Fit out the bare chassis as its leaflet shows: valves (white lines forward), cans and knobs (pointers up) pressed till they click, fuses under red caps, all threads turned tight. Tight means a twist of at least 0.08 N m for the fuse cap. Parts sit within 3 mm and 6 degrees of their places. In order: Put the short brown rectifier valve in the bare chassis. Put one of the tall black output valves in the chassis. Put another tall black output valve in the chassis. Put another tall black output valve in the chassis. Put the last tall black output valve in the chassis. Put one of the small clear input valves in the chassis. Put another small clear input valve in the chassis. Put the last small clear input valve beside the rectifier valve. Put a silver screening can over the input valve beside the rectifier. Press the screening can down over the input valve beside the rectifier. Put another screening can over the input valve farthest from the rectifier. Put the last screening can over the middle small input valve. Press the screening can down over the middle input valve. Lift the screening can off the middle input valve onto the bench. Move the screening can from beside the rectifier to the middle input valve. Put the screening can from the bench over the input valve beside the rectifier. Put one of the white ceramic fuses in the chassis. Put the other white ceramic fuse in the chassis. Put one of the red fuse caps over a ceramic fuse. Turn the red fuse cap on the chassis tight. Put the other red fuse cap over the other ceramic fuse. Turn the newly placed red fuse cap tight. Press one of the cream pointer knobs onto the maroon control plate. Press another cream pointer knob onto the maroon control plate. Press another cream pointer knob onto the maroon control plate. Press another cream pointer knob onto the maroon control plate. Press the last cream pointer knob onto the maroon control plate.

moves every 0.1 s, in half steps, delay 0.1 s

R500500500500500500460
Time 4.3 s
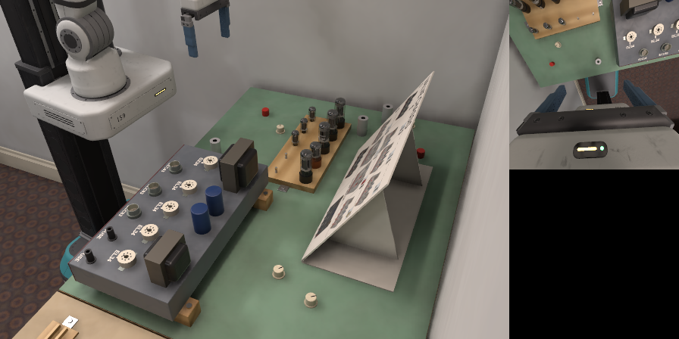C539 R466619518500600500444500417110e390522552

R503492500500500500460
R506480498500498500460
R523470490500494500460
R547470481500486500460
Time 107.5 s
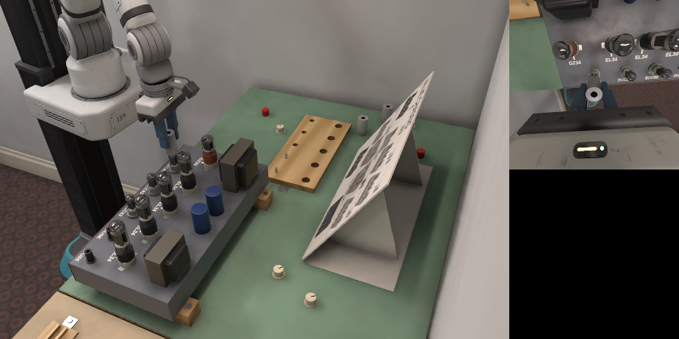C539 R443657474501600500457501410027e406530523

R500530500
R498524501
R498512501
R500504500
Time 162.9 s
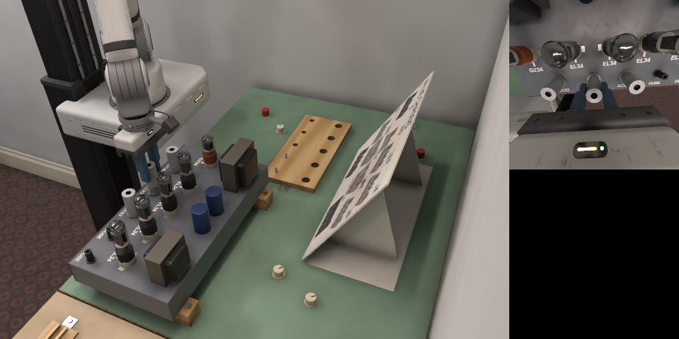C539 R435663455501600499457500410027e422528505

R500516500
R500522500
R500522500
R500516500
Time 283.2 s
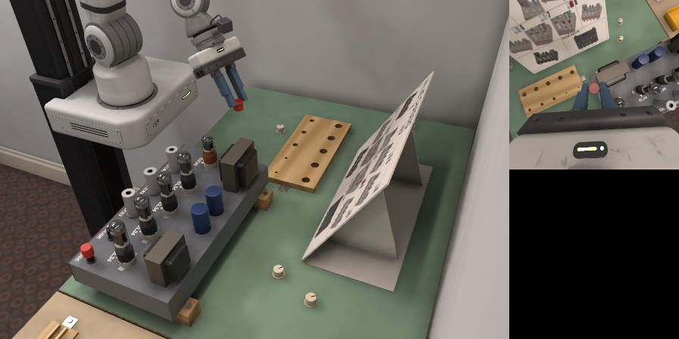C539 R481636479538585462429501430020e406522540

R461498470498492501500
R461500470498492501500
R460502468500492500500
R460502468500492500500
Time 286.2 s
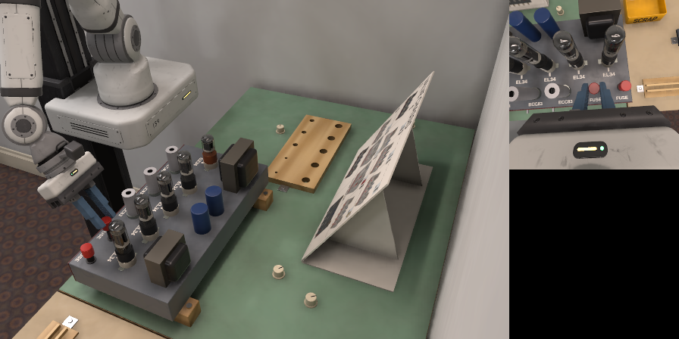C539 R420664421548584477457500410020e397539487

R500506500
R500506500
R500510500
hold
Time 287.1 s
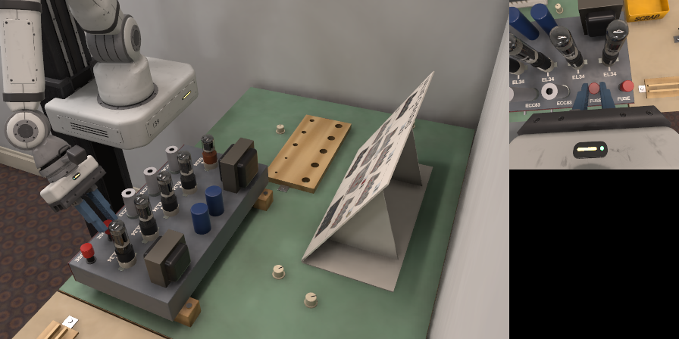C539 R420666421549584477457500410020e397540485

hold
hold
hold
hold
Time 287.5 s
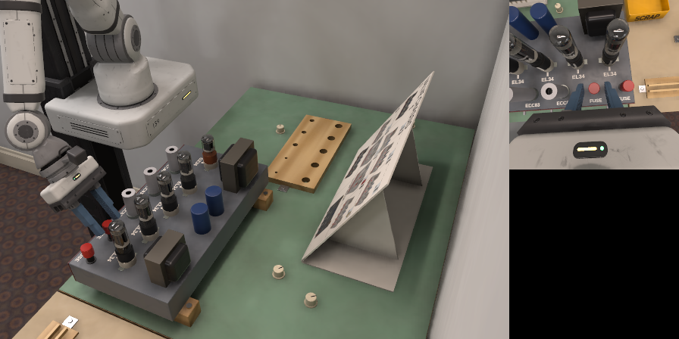C539 R420666421548584477457500410038e397540485

hold
R501500502508500516500
R501502502516498534500
R502502499520498544500
R499502498522500547500
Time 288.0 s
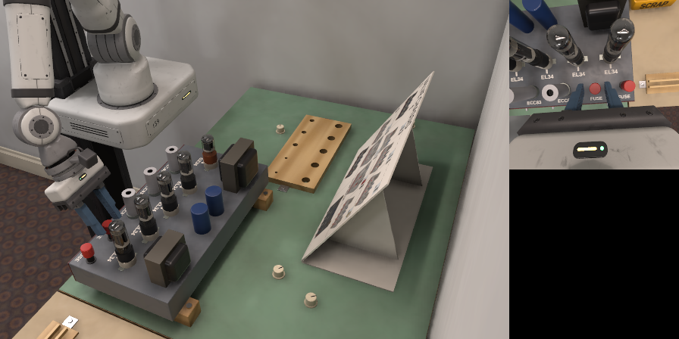C539 R420667421531594486458500409038e402539486

R497500499522502547500
R497498499518502541500
R497498499513500529477
R496500500508500516500
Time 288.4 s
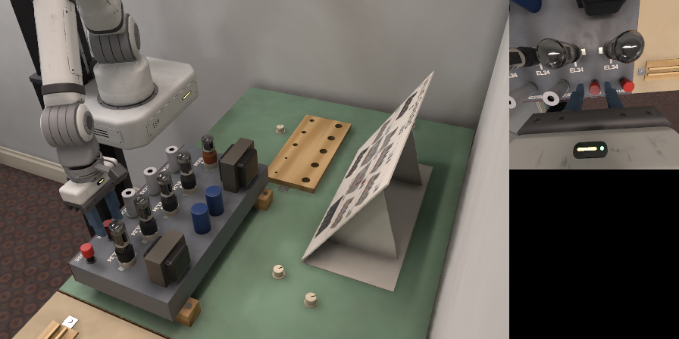C539 R420666421503600499457500410038e410540484

hold
hold
hold
hold
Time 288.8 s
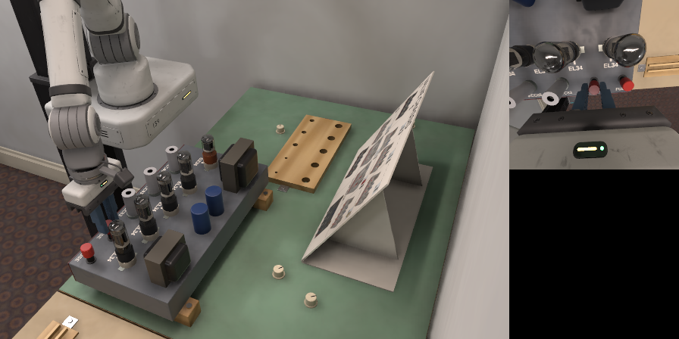C539 R419667421500600500457500410021e411541484

hold
R500500500500500500494
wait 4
R500502500
R500504500
hold
hold
R500504500500516500500
R500504500500536500500
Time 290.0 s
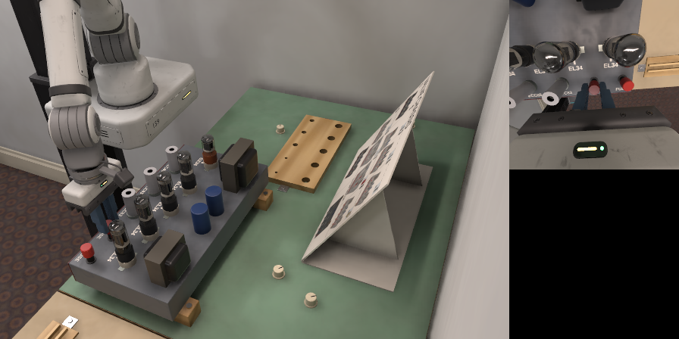C539 R419667421500600500454500411020e411541484

R500504500500568500500
R500504500500594500500
R501504502500610500500
R501504502500614500500
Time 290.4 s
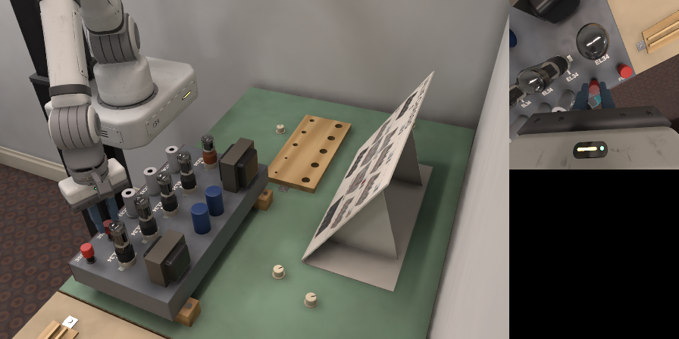C539 R419667421500600499411500454020e411541484

R501504502502614499500
R504504502502612499500
R504504502500612500500
R504504502500614500500
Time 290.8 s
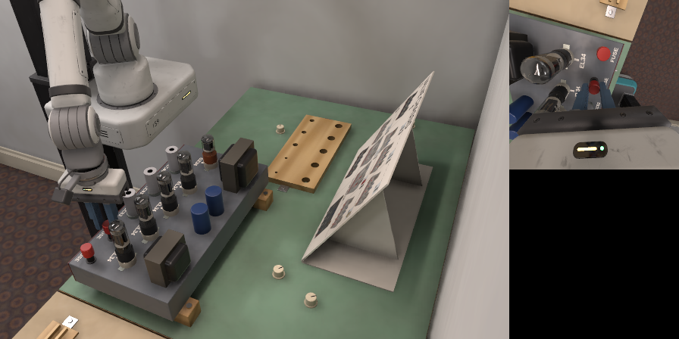C539 R419667421499600500405499532020e411541484

R504504502501614497500
R506504501501612497500
R506504501499612498500
R507504500499614498500
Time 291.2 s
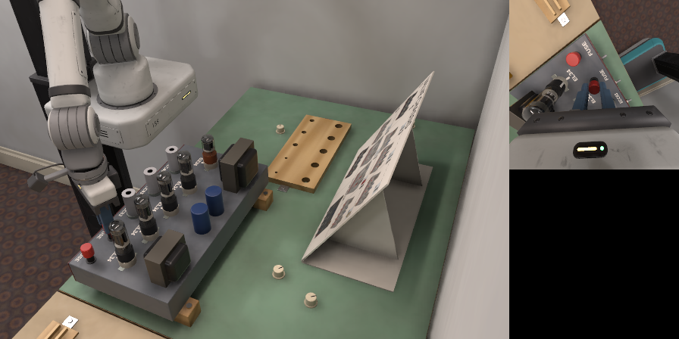C539 R418667421499600500458500591020e411541484

R507504500499614498500
R507504500501614497500
R506502499499612498500
R508502498499612498500
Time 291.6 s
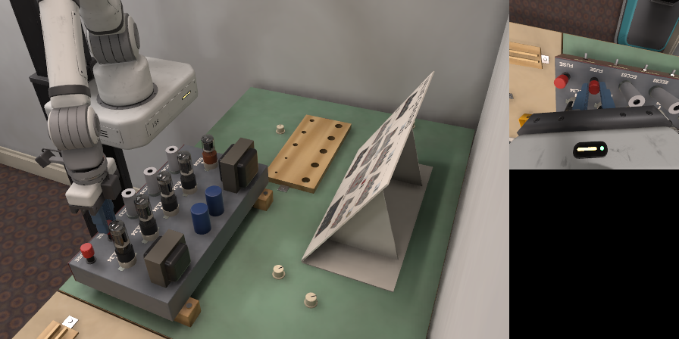C539 R418667421499600501546500589020e411541483

R508502498499614498500
R507502496499610498500
R507502496499584498500
R507502496499554498500
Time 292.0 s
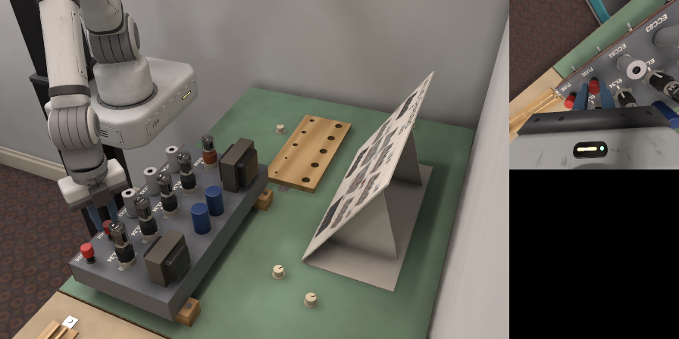C539 R419667422500600501590500544020e411541483

R507502496497526499500
R504502495497510499500
hold
hold
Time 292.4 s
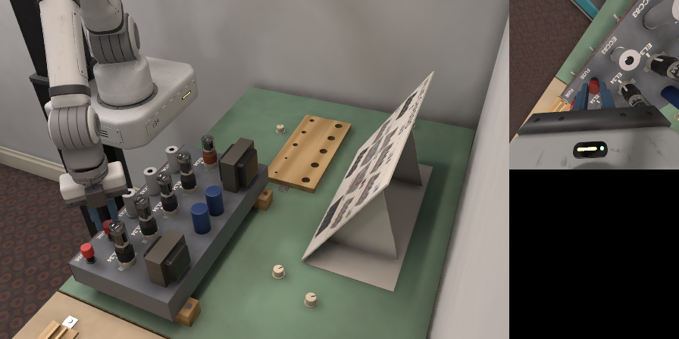C539 R419667422500600501594500533020e411541483

R504502495499500498510
hold
hold
hold
hold
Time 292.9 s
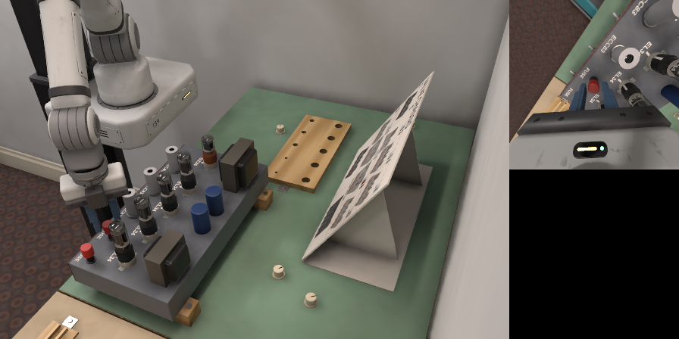C539 R419667421500600501594499533030e411541483

hold
R500500500500492500500
R500500500500476500500
R500500500500450500500
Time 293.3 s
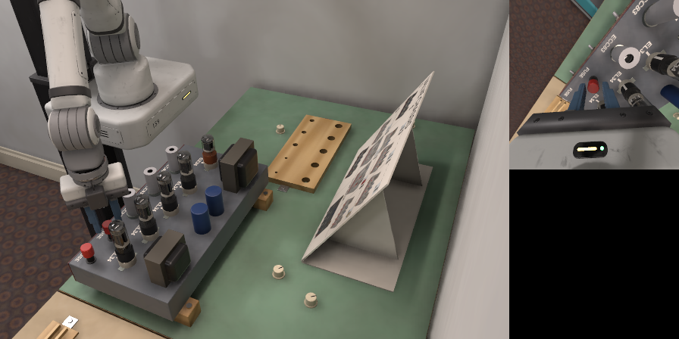C539 R419667421500600501593499537030e411541483

R500500500500418500500
R500500500500394500500
R500500500500386500500
R500500500500386500500
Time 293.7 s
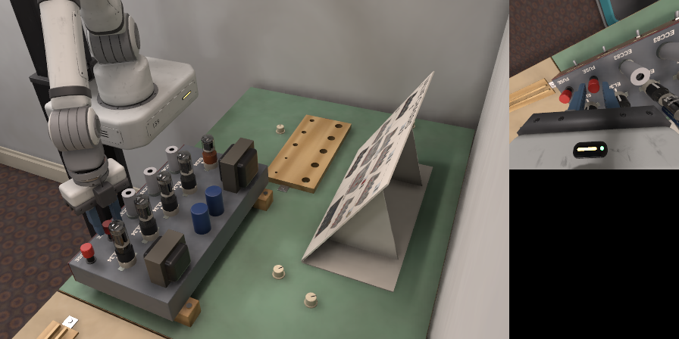C539 R419667421500600501554499584030e411541483

R500500500500388500500
R500500500500388500500
R500500500500386500500
R500500500500386500500
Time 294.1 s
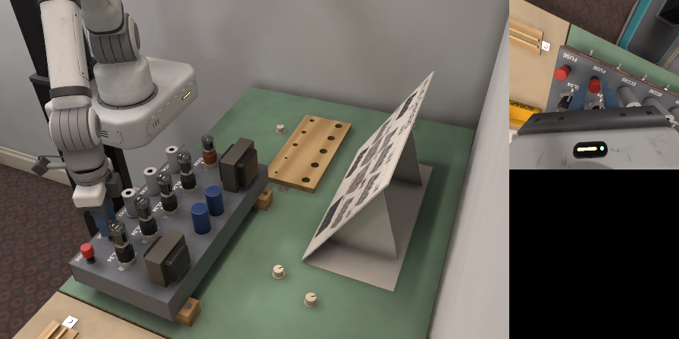C539 R419667421500600500475499597030e411541483

R500500500500386500500
R500498500500386500500
R500498500500386500500
R501500502500388500500
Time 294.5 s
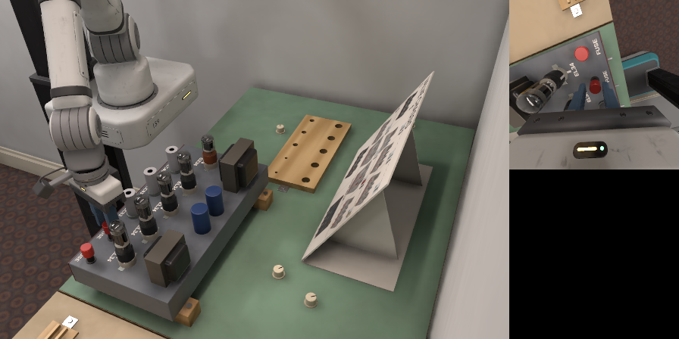C539 R419667421500600500412500547030e411541483

R500500500500388500500
R500500500500386500500
R500500500500386500500
R500500500500386500500
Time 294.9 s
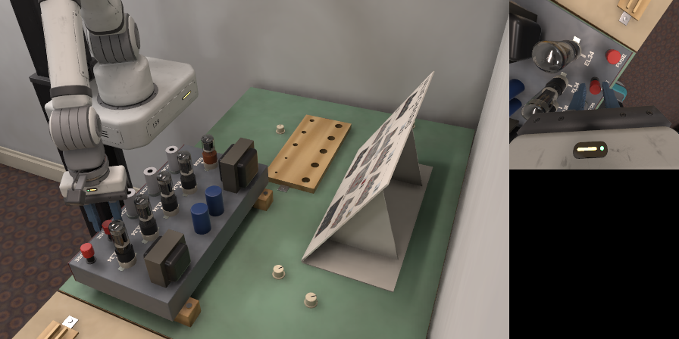C539 R419667421500600500405500468030e411541483

R500500500500386500500
R500500500500388500500
R500500500500388500500
R500500500500386500500
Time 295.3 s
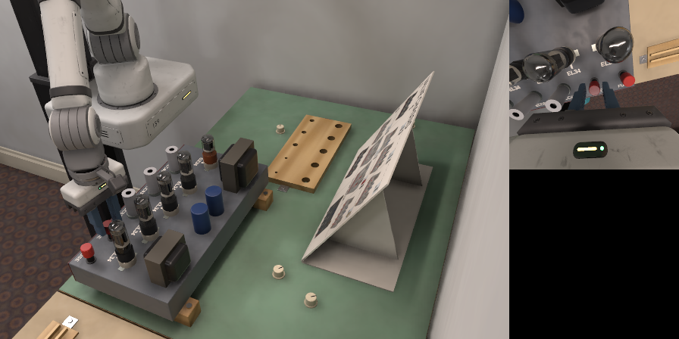C539 R419667421500600500459500409030e411541483

R500500500500386500500
R500500500500386500500
R500498500500386500500
R500498500500402500500
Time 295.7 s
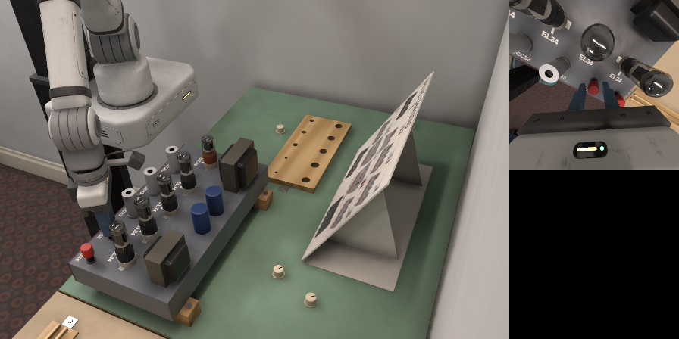C539 R419667421500600501539500408030e411541483

R500500500500432500500
R500500500500462500500
hold
hold
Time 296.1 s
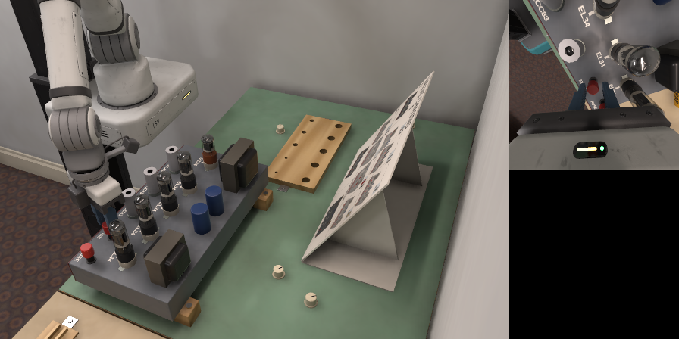C539 R419667421500600501574500433030e411541483

hold
R500500500499500498484
hold
hold
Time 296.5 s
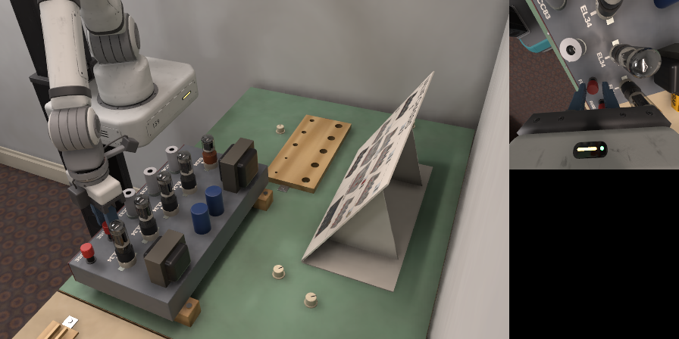C539 R419667421501600501575500433022e411541483

R503500498498500501500
hold
hold
R503500498500508500500
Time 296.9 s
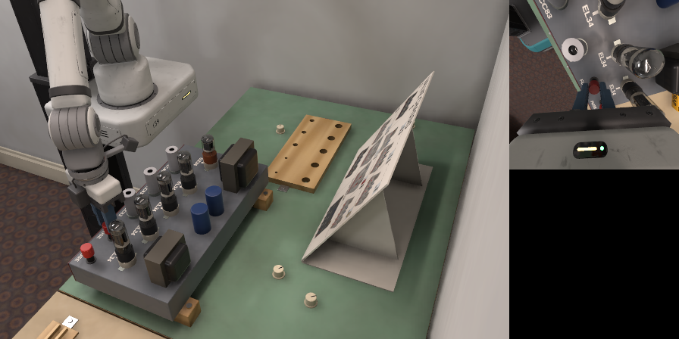C539 R419667421500600500575500433020e411541483

R503500498500524500500
R503500498500552500500
R503500498500584500500
R503500498500604500500
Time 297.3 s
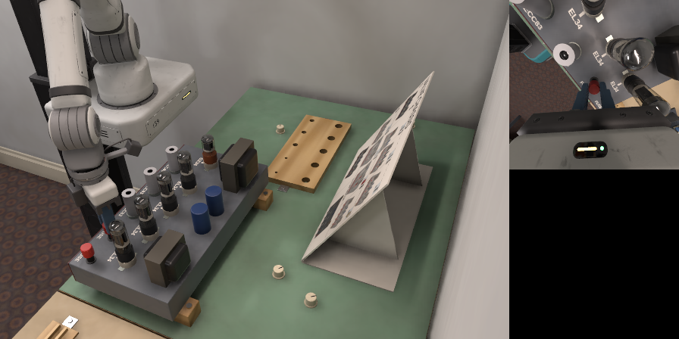C539 R419667421500600500547500412020e411541483

R503500498499612498500
R502500499499614498500
R502500499500616500500
R502500499500616500500
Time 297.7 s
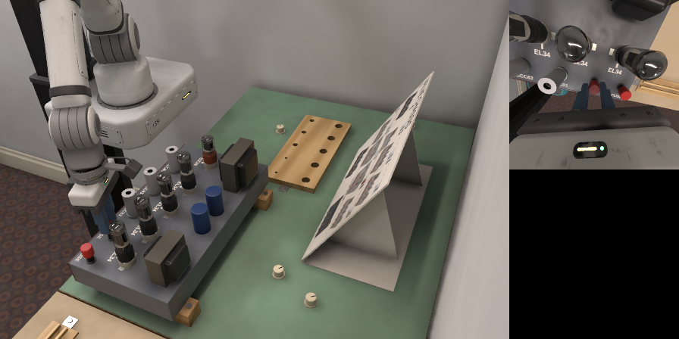C539 R419667421500600500468500405020e411541484

R502500499499614498500
R502500499499614498500
R502500499502614499500
R503500501502614499500
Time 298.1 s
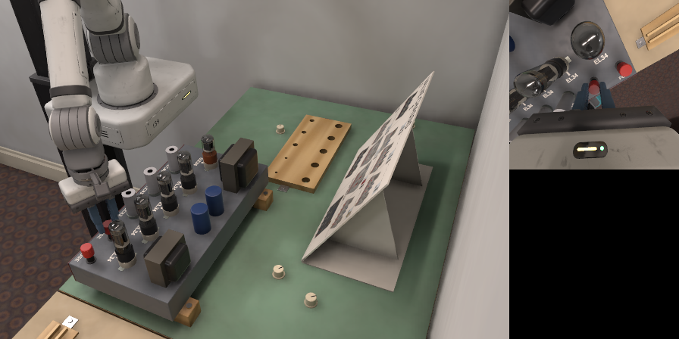C539 R419667421500600500409500459020e411541483

R503500501499614498500
R503500501499614498500
R504500500500614500500
R504498500500614500500
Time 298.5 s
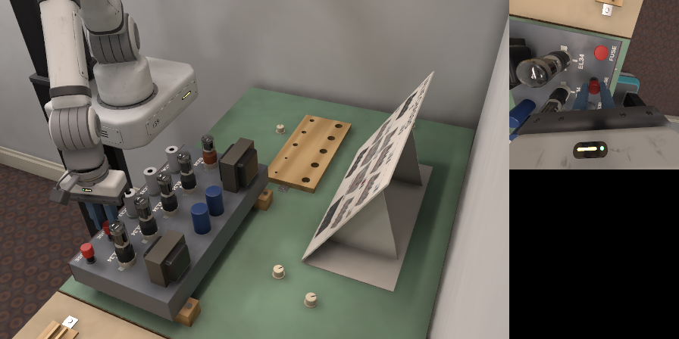C539 R419667421499600500408499539020e411541483

R504498500499614498500
R504498500499614498500
R504498500499614498500
R504498500499614498500
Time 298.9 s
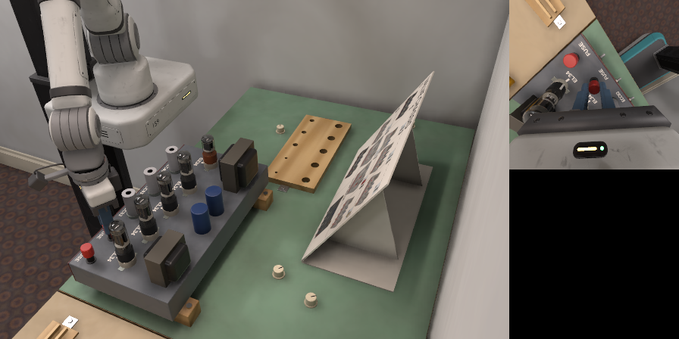C539 R419667421499600500465499594020e411541483

R504498500499614498500
R506498499499614498500
R506498499499614498500
R506498499499614498500
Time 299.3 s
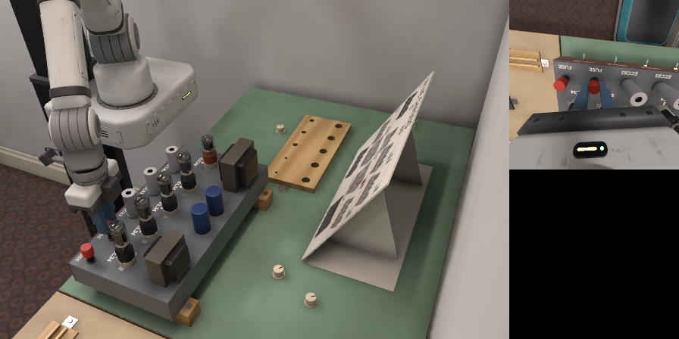C539 R419667421499600501545500589020e411541483

R506498499499614498500
R505498497499598498500
R505500497499570498500
R505500497499540498500
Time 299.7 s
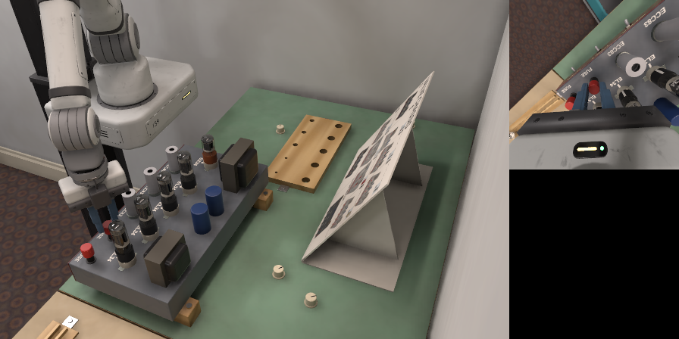C539 R419667421500600501591500541020e411541483

hold
hold
hold
R505500497500502500510
hold
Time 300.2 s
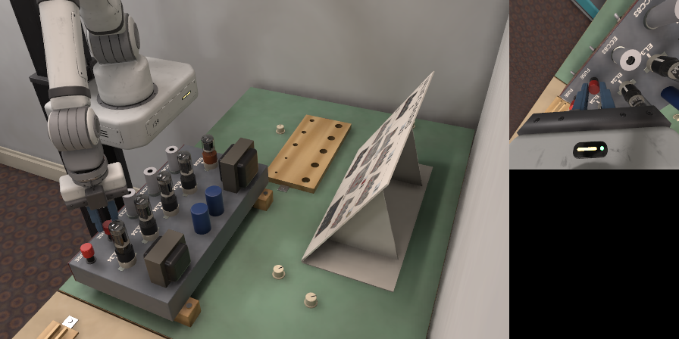C539 R419667421500600501594500535020e411541483

hold
hold
R500500500
hold
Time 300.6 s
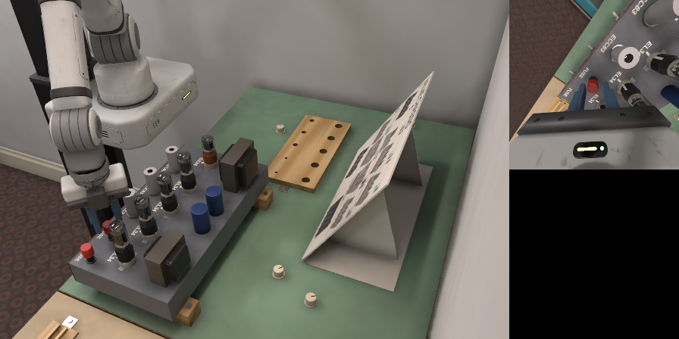C539 R419667421500600501594500534030e411541483

R500500500499490498500
R500500500500476500500
R498500501500450500500
R500500500500418500500
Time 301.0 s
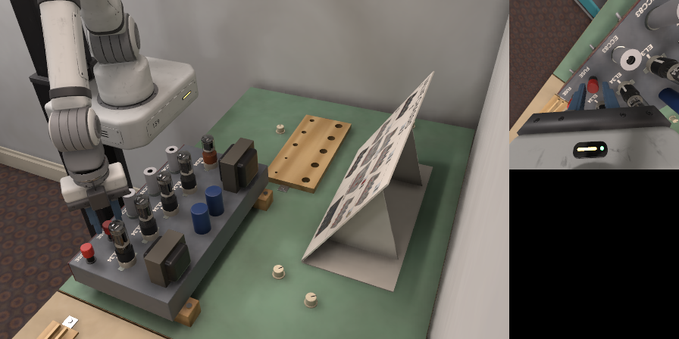C539 R419667421500600501589500545030e411541483

R500498500500396500500
R500498500500388500500
R500500500500386500500
R500500500500386500500
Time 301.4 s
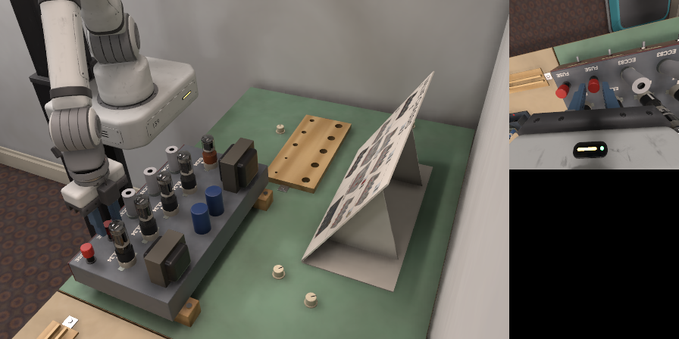C539 R419667421500600501525499597030e411541483

R500500500500388500500
R500500500500388500500
R500500500500386500500
R500500500500386500500
